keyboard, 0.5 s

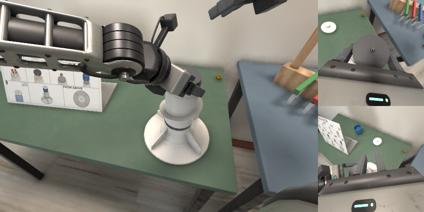R 134 101 386, -40 64 65, 85 0 53, 24. L 66 245 320, 57 65 50, 66 0 -75, 89. Base. Head -22 46. Camera 468, 0 72 70, 100 0 0

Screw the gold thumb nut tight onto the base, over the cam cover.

R> a1 f3 w5 e1 L> a3 r2 s3 z16
